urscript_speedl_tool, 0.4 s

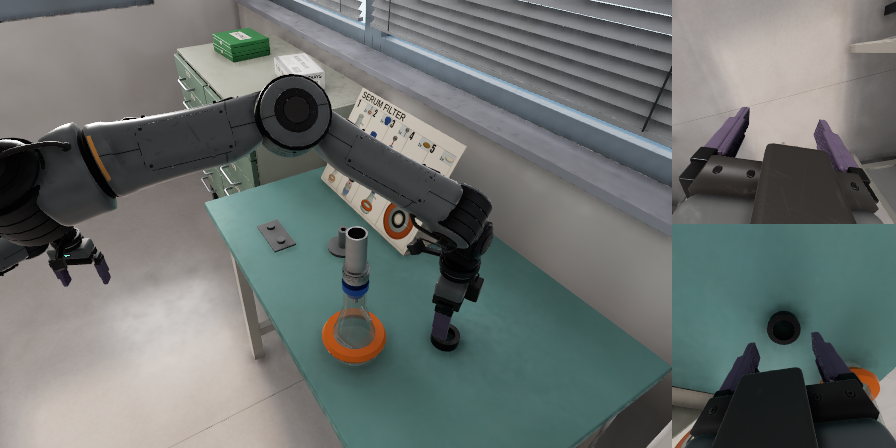R 210 668 554, -1 100 0, -49 0 -87, 76. L -682 839 831, 0 100 0, 100 0 7, 94. Base. Camera 1478, -1 62 78, 100 1 0

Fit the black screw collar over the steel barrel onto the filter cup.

speedl(in_tool([0.000, 0.000, 0.010, 0.00, 0.00, 0.00]), a=5) # right
rq_move(49) # right
speedl(in_tool([0.000, 0.000, 0.000, 0.00, 0.00, 0.00]), a=5) # left
rq_move(0) # left
set_base([0.000, 0.000, 0.000])
